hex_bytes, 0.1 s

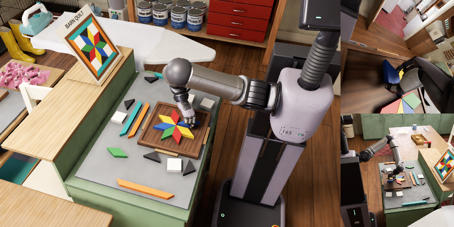R 82 944 866, 0 100 0, 46 0 -89, 22, tips 13 13 104, 13 59 105, 6 38 53, -8 36 47. Base. Camera 1846, 0 71 70, 100 0 0

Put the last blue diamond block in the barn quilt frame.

7FB7FE818800800800E99800800800800800800800800800800800800800800800
